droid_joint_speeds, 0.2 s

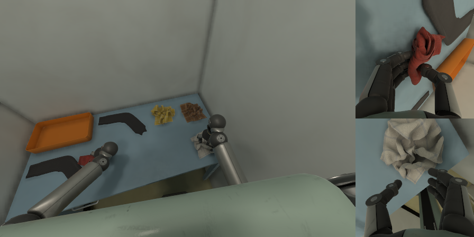R joints -6 5 -7 111 18 -105 115, 424 -234 905, 1 1 -100, -57 -82 -1, 57, tips 0 -38 145, 23 37 147, 0 37 147, -23 37 147. L joints 9 39 -45 87 19 -83 -82, 470 435 824, 18 62 -77, 23 73 64, 7, tips 0 11 143, 23 -11 145, 0 -14 146, -23 -10 145. Torso joints 909. Base. Head -9 54. Camera 126 -9 1625, 57 -9 -81, -15 -99 0

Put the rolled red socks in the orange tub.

[0.00, 0.00, 0.00, 0.00, 0.00, 0.00, 0.00, 0.55, 0.000, 0.000, 0.000, 0.000, 0.000, 0.000, 0.000, 0.000, 0.000, 0.000, 0.000, 0.000, -0.18, -0.20, 0.45, 0.15, -0.17, -0.09, -0.16, 1.00, 0.000, 0.000, 0.000, 0.000, 0.006, -0.001, 0.000, 0.000, 0.000, 0.000, 0.007, -0.001, 0.000, 0.000, 0.000, 0.00, 0.00, 0.00]
